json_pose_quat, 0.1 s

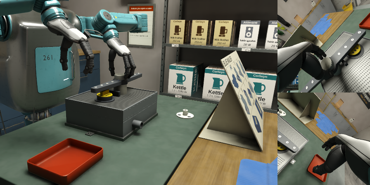R 456 -212 234, 0 0 -100, 100 1 0, 71, tips 15 4 124, 23 90 126, 6 90 125. L 453 30 177, 0 1 -100, -99 12 0, 54, tips 16 -12 124, 24 -81 125, 6 -81 125. Base. Camera 932 -725 348, -45 85 -26, 88 47 3
{"right": {"position": [0.456, -0.212, 0.234], "rotation": [0.000, -0.704, -0.710, -0.002], "gripper": 0.071, "thumb": [0.015, 0.004, 0.124], "index": [0.023, 0.090, 0.126], "middle": [0.006, 0.090, 0.125]}, "left": {"position": [0.453, 0.030, 0.177], "rotation": [0.000, -0.663, 0.749, 0.003], "gripper": 0.054, "thumb": [0.016, -0.012, 0.124], "index": [0.024, -0.081, 0.125], "middle": [0.006, -0.081, 0.125]}, "base": [0.000, 0.000, 0.000]}

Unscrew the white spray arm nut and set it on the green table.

{"right": {"position": [0.456, -0.213, 0.233]}, "left": {"rotation": [0.001, -0.455, 0.891, 0.003], "gripper": 0.061, "thumb": [0.016, -0.008, 0.124], "index": [0.024, -0.084, 0.125], "middle": [0.006, -0.084, 0.126]}}
